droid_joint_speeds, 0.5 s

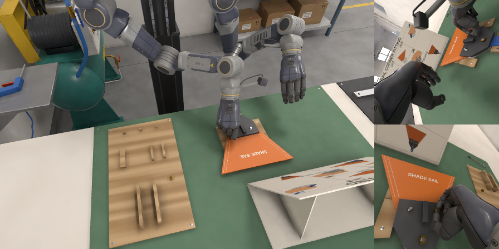R joints -77 47 38 69 -55 -84 63, 447 172 10, 0 14 -99, 92 -39 -5, 1, tips 17 35 106, 19 60 107, 7 43 65, -9 40 58, -21 40 53. L joints 88 21 -43 120 54 -92 -56, 400 378 96, 33 18 -93, -83 52 -20, 30, tips 15 -24 125, 21 -69 126, 4 -69 125, -12 -70 122, -27 -72 109. Torso joints 626. Base. Camera 909 -79 699, -61 11 -78, 22 98 -3

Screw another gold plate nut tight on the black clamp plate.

[0.19, -0.41, -0.01, 0.53, 1.25, 0.47, -1.95, 1.00, 0.003, 0.007, -0.001, 0.001, -0.004, -0.001, 0.000, 0.000, 0.014, -0.002, 0.000, 0.012, 0.002, -0.002, 0.012, 0.00, 0.00, 0.00, -0.01, 0.00, 0.00, -0.01, 0.69, 0.000, 0.000, 0.000, 0.000, 0.000, 0.000, 0.000, 0.000, 0.000, 0.000, 0.000, 0.000, 0.000, 0.000, 0.000, 0.002, 0.000, 0.000, 0.000]
